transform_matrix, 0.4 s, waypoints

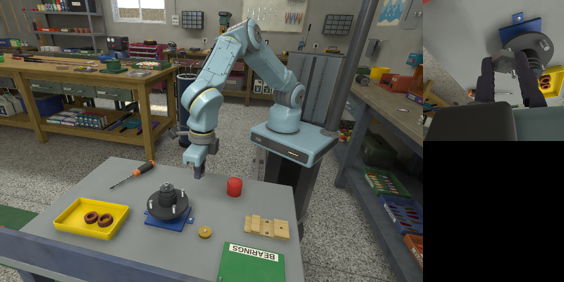R 679 91 152, 1 1 -100, 88 48 1, 24. Camera 1024 470 505, -63 -63 -46, -72 70 3
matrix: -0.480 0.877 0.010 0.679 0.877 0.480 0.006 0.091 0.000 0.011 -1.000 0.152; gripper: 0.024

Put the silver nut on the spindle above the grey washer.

matrix: -0.797 0.604 0.011 0.751 0.604 0.797 0.005 0.044 -0.005 0.011 -1.000 0.156; gripper: 0.000
